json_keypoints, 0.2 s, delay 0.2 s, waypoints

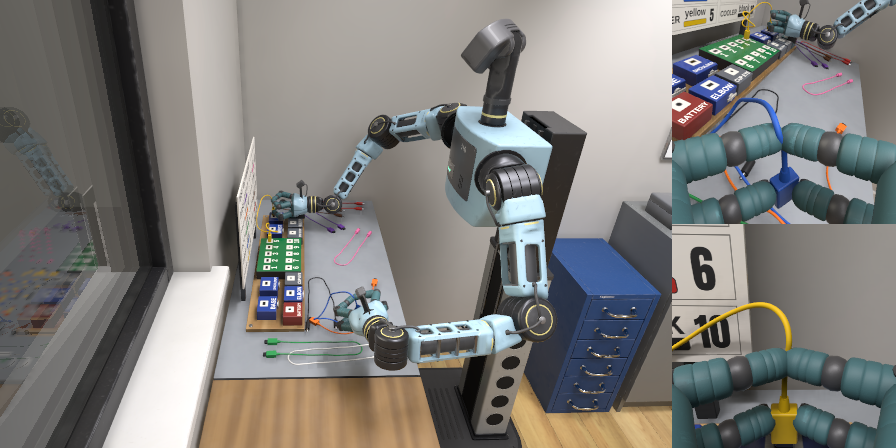R 640 -353 85, 100 -2 -4, -2 -100 2, 0, tips 19 -3 108, 19 7 109, -19 13 107, -19 -13 107. L 400 252 137, 23 -95 -22, -91 -29 28, 0, tips 19 5 109, 19 -7 109, -19 -12 107, -19 13 108. Base. Camera 524 1174 854, -7 -87 -48, -100 6 4
{"right": {"points": [520.4, -350.6, 89.6, 640.5, -343.1, 84.6, 640.1, -363.1, 85.1], "thumb": [18.6, -3.4, 108.3], "index": [18.6, 6.8, 108.5], "middle": [-18.6, 12.6, 107.4], "ring": [-18.6, -12.7, 107.3]}, "left": {"points": [372.9, 366.1, 164.3, 391.3, 249.5, 140.3, 409.6, 255.3, 134.6], "thumb": [18.6, 4.7, 109.3], "index": [18.6, -7.2, 109.2], "middle": [-18.6, -12.1, 107.3], "ring": [-18.6, 12.6, 108.0]}, "base": [0.0, 0.0, 0.000]}

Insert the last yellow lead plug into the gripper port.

{"right": {"points": [520.3, -350.6, 78.4, 640.3, -342.7, 72.8, 640.0, -363.1, 73.2], "thumb": [18.6, 9.0, 96.6], "index": [18.6, -12.4, 90.5], "middle": [-18.6, -4.1, 92.5], "ring": [-18.6, 4.6, 92.4]}, "left": {"points": [372.6, 366.1, 162.8, 391.9, 249.5, 139.8, 410.1, 255.4, 134.0], "thumb": [18.6, -3.7, 103.3], "index": [18.6, 5.1, 100.1], "middle": [-18.6, -3.5, 101.5], "ring": [-18.6, 3.4, 101.6]}, "base": [0.0, -0.4, -0.001]}
